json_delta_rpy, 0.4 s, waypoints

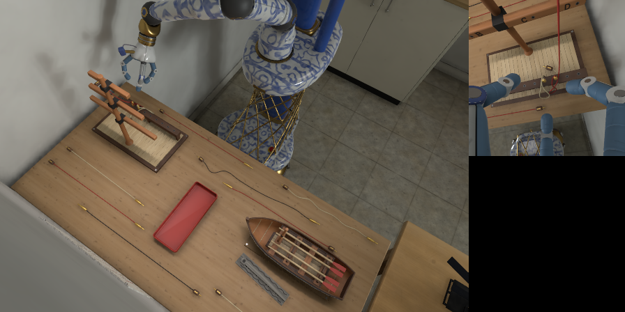R 531 -320 179, 57 2 -82, -57 -71 -41, 65, tips 0 -49 147, 32 18 139, -32 18 139. Base. Camera 1043 387 1152, -42 -22 -88, -55 83 6

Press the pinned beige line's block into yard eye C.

{"arm": {"position": {"x": 4.7, "y": 2.3, "z": -5.0}, "rotation": {"roll": -10.5, "pitch": 5.1, "yaw": 16.6}, "grip": 0.24, "thumb": {"thumb_x": 0.0, "thumb_y": 19.2, "thumb_z": -14.1}, "index": {"index_x": -11.9, "index_y": -6.9, "index_z": -6.1}, "middle": {"middle_x": 11.9, "middle_y": -6.9, "middle_z": -6.2}}}
